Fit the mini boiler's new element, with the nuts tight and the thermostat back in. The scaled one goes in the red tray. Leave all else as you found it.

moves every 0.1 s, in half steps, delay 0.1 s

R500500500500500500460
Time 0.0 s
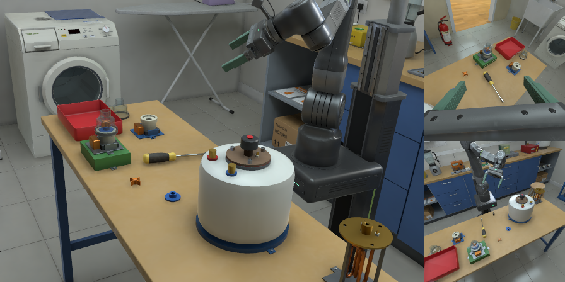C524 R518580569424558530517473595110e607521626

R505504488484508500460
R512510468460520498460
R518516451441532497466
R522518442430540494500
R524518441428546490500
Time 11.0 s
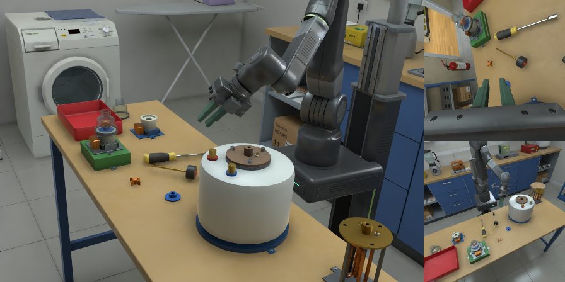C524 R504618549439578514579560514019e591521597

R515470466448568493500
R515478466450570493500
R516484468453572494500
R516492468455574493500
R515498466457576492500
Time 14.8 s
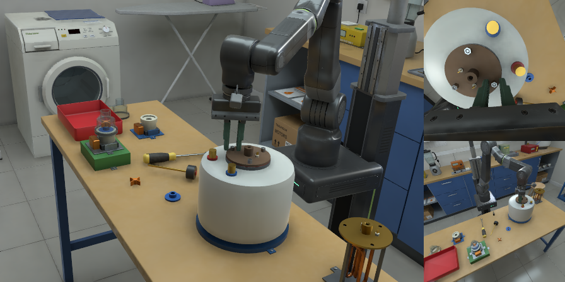C524 R522621511500600500400500498019e579528576

R501498502500500500500
hold
hold
hold
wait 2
R501500502500454500500
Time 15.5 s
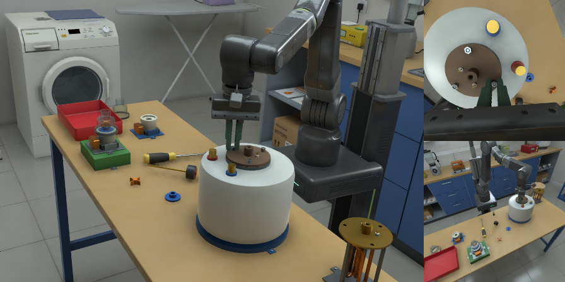C524 R522621511500600500400500498009e579528576

R501500502500406500500
R501500502500388500500
R501500502500388500500
R501500502500388500500
R501500502500388500500
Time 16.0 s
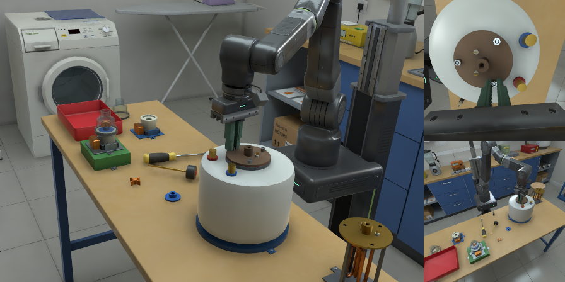C524 R522621511500600500437500422009e579528576

R501500502500386500500
R502500503500386500500
R502500503500388500500
R502500503500388500500
R502500503500388500500
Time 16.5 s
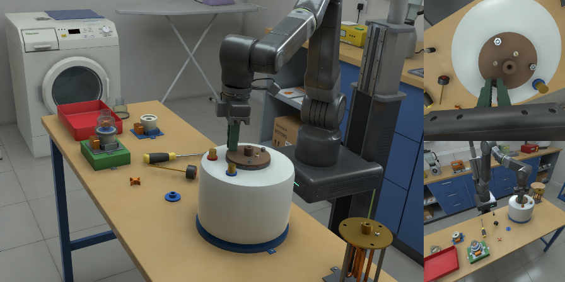C524 R522621511500600499537500407009e579528576

R502500503500386500500
R503500505501386502500
R501500506501388502500
R501500506503388501500
R501500506503388501500
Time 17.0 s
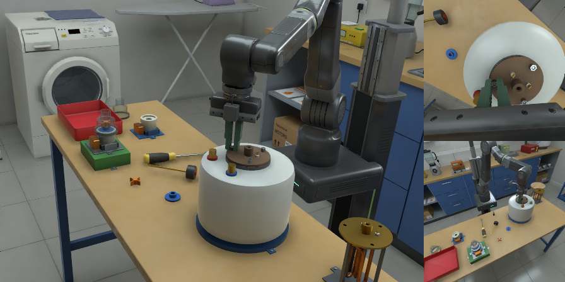C524 R522621511500600499599500488009e579528576

R501500506500386500500
R500500504500386500500
R498500505501388502500
R498500505501388502500
R498500505501388502500
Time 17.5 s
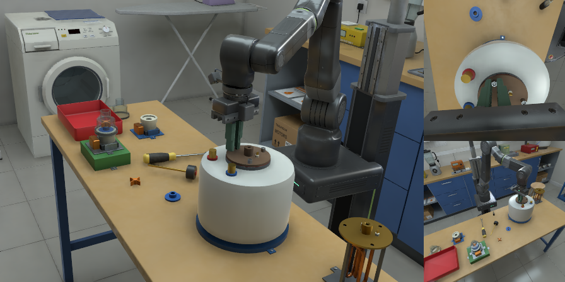C524 R523621511500600499559500581009e579528576

R498500505501388502500
R497500504501386502500
R497500504501386502500
R497500504500388500500
R497500504500396500510
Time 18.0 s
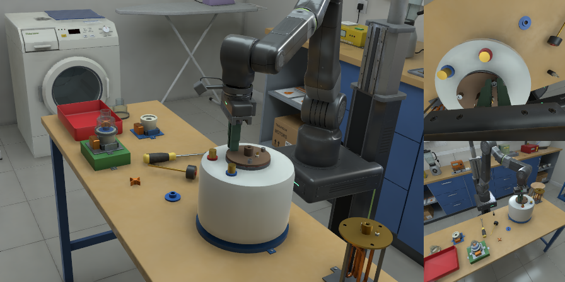C524 R523621511500600500458500591009e579528576

R499500503500434500507
hold
hold
R498500501498500501500
hold
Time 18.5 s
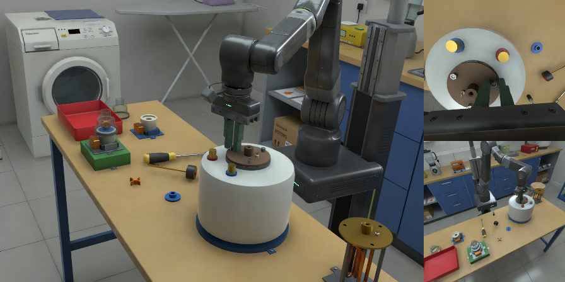C524 R522621511500600500426500567016e579528576

hold
hold
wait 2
R502498503500548500500
R502498503500598500500
R501498502500614500500
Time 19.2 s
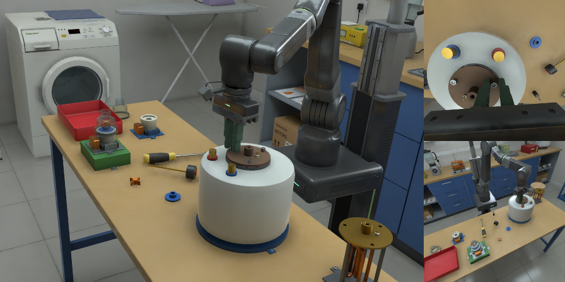C524 R522621511500600500454500589016e579528576

R501498502500614500500
R501498502500616500500
R501498502500616500500
R501498502500616500500
R499500503500616500500
